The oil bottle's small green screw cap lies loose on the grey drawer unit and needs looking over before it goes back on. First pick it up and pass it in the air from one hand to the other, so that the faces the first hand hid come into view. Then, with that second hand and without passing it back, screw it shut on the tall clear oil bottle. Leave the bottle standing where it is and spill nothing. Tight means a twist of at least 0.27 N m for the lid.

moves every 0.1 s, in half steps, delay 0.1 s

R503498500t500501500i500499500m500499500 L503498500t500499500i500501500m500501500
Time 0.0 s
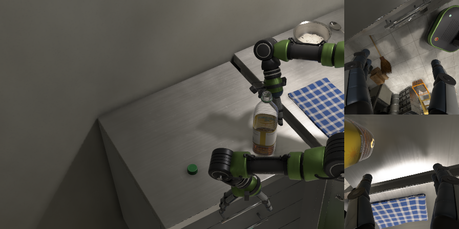C547 R562886608499600500469499595126t500425646i512574647m488574647e635808592 L530886502499600501600501494126t500575645i512426647m488426647e592801481

R498490509496498505500t500509500i500491500m500491500 L499496504503496502500t500491500i500509500m500509500
R492480524491496511500t500512500i500488500m500488500 L493494512505490506500t500488500i500512500m500512500
R483464545486494522500t500511500i500489500m500489500 L485492526511482511500t500489500i500511500m500511500
R474450563481492531500t500510499i500490499m500490499 L475488539515474517500t500489500i500511500m500511500
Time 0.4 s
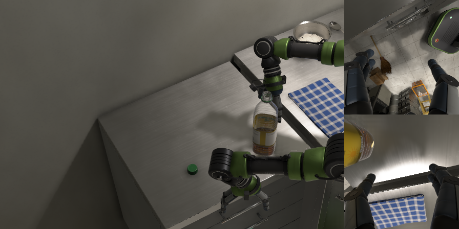C547 R561885610496600498468501595111t500435646i512563647m488563647e635808592 L529886503498600503600503496112t500565646i512436647m488436647e592801481

R471440571478488539500t500511500i500489500m500489500 L471486548518468519500t500489500i500511500m500511500
R469436572477486543500t500511500i500489500m500489500 L467486553520464523500t500489500i500511500m500511500
R473436565477486546500t500512500i500488500m500488500 L466486554520462523500t500489500i500511500m500511500
R473434558479486547500t500511500i500489500m500489500 L464486556522462524500t500489500i500511500m500511500
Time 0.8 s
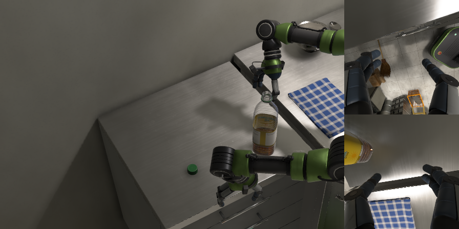C547 R556876620477596485461505592086t500448646i512551647m488551647e635805599 L524885511486599510598512513087t500552646i512449647m488449647e594803480

R476434547481488548500t500511500i500489500m500489500 L463486555522462524500t500489500i500511500m500511500
R477434540483488548500t500511500i500489500m500489500 L464486553523462523500t500489500i500511500m500511500
R478436531485488549500t500505500i500496500m500496500 L463486555523462523500t500497500i500503500m500503500
R477438523485486549500t500516497i500487498m500487498 L466486554523462523500t500485497i500512498m500512498
